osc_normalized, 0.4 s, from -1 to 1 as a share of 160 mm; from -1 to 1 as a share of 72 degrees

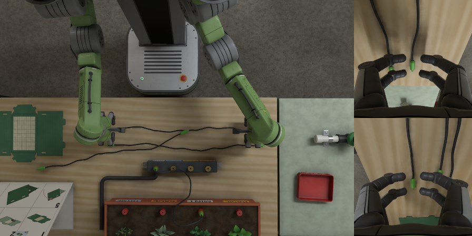R 441 -169 36, -1 0 -100, 100 -2 0, 26, tips 18 -21 131, 18 21 130, -18 21 131, -18 -21 131. L 446 395 36, 0 0 -100, -100 1 0, 26, tips 18 21 130, 18 -21 130, -18 -21 130, -18 21 130. Base. Camera 420 132 1183, -2 -2 -100, 0 100 -2

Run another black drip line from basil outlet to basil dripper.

[-0.008, -0.006, -0.155, -0.001, 0.000, 0.007, 0.59, 0.000, 0.000, 0.000, 0.000, 0.000, 0.000, 0.000, 0.000, 0.000, 0.000, 0.000, 0.000, 0.005, 0.005, -0.154, 0.000, 0.000, 0.000, 0.59, 0.000, 0.000, 0.000, 0.000, 0.000, 0.000, 0.000, 0.000, 0.000, 0.000, 0.000, 0.000, 0.000, 0.000, 0.000]
